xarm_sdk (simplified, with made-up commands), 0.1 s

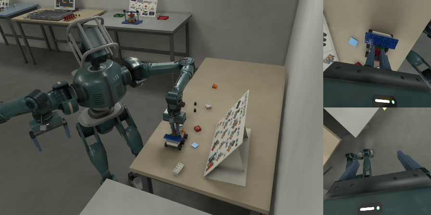R 370 -361 306, 0 0 -100, 0 -100 0, 110. L 453 199 107, 0 1 -100, -86 -51 0, 14. Base. Camera 1295 -411 996, -69 44 -58, 58 81 -7
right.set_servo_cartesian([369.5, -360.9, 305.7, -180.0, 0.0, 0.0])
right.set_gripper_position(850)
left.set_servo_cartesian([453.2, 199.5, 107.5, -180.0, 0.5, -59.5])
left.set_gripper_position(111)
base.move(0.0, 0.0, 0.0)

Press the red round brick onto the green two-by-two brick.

right.set_servo_cartesian([369.5, -361.0, 305.6, -180.0, 0.0, 0.0])
left.set_servo_cartesian([452.7, 200.4, 105.5, -179.9, 0.5, -59.5])
left.set_gripper_position(3)
base.move(0.1, 0.0, 0.0)
